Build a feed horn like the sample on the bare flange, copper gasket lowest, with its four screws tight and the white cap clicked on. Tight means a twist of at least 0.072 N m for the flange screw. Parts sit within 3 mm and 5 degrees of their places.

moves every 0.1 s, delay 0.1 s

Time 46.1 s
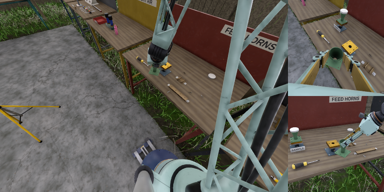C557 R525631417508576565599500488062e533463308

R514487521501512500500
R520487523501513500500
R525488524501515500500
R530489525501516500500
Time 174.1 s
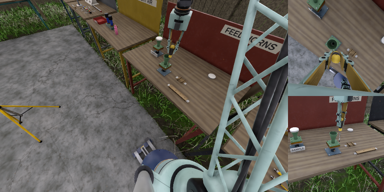C557 R558612434501600505595501469030e555473324

R513500506500464500500
R512500508501464500500
R511500510501464500500
R509501512500464499500
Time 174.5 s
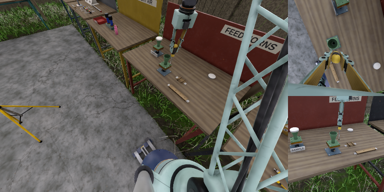C557 R563611437498600504597501524030e559475327

R507501512500463499500
R504501511500462500500
R502501511501461500500
R501501510501461500500
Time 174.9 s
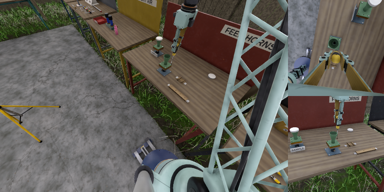C557 R566612442496600502568501573030e561480331

R500500507500462500500
R501500504500470500500
R500501502501480500500
R500500500501489500500
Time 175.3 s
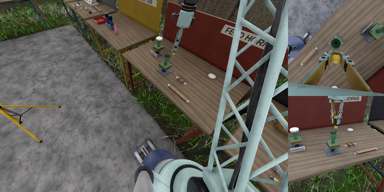C557 R566612445495600500524501597030e562483335

hold
hold
hold
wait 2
R500502500
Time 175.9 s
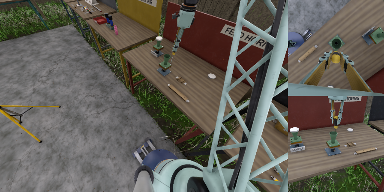C557 R566612445495600500518501598030e562483335

R500505500
R500506500
R500505500500501500500
R500503500500508500500
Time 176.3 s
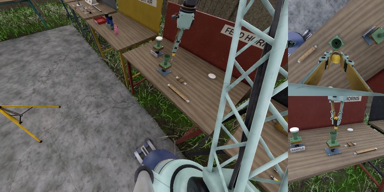C557 R566614445495600500518501598030e562484336

R500503500500517500500
R500503500500528500500
R500503500500536500500
R500503500499539500500
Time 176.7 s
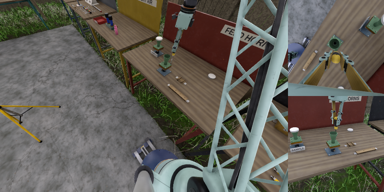C557 R566614445495600502548501587030e562483335

R500503501499538500500
R500503501499538500500
R500503500500539500500
R500503499500539500500
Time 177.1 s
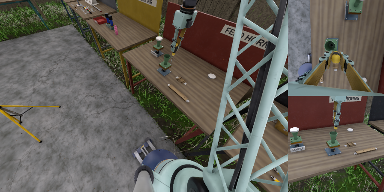C557 R566614445498600504589501546030e561482334

R500503500500538500500
R500503500499538500500
R500503500499538500500
R500502500500538500500
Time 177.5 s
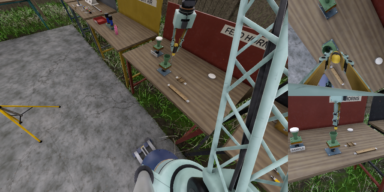C557 R567614445500600504599500490030e560482334

R500502500500539500500
R500502500500538501500
R500502499500538501500
R500502499500539501500
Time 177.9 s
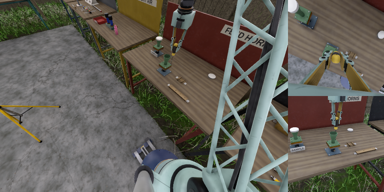C557 R567614445503600503578500437030e559482334

R500502499500541500500
R500502500500541500500
R500502500500541501500
R500502500500539501500
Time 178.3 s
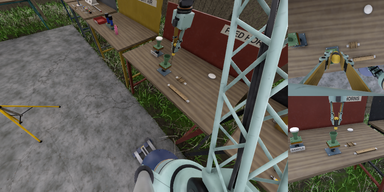C557 R567614445505600501529499404030e558483335

R500500500500488500500
hold
hold
hold
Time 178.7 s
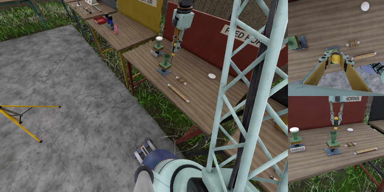C557 R567614445505600501531500405030e558484336

hold
R500501500500514500500
R500501500500527500500
R499501501500520500500
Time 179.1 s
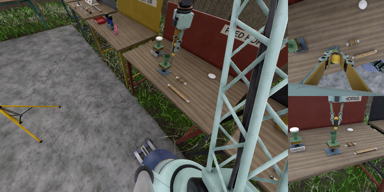C557 R567614445505600500517500401030e558484336

hold
R500501500500503500500
hold
hold
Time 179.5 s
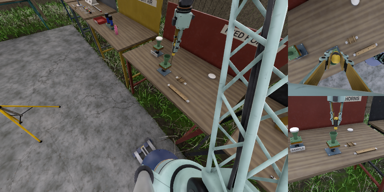C557 R567614445505600500506499400030e558484336

R500496501500501500500
R499492501500499500500
R499491500500495500500
R500494499501491500500
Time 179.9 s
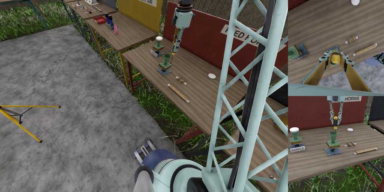C557 R567613445505600499508499400030e558484336

R501500500501489500500
R501500500500486500500
R501499502500477500500
R501500504500467501500
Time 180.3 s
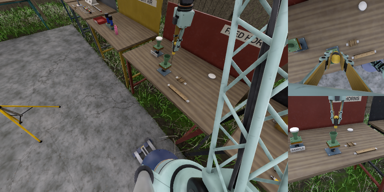C557 R567612445505600501528500404030e558483335

R501500506500463501500
R501500509501462500500
R500499511501462500500
R499499512500461500500
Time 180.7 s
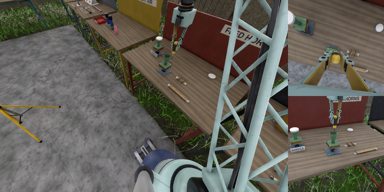C557 R567612448503600504576500434030e559483335

R498500513500461500500
R495500513501461500500
R492500512501461500500
R490500512501460500500
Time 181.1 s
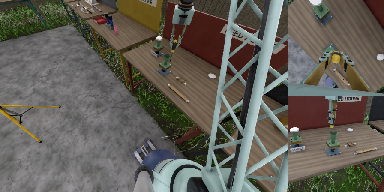C557 R566612454500600504599500489030e560487339

R488501510500459500500
R487500508500459500500
R488501506500460500500
R488501503500460500500
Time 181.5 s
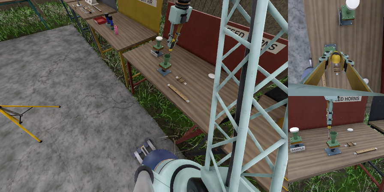C557 R560612458498600503587500549030e558491342

R489500501500459501500
R491500500500459501500
R494501500500462500500
R496501500500470500500
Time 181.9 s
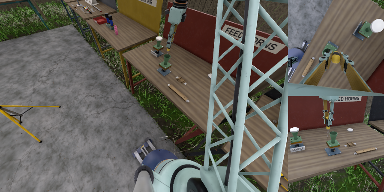C557 R556612458496600501542501591030e557493344

R498500500500479500500
R499500500500489501500
hold
R501500500500500500500
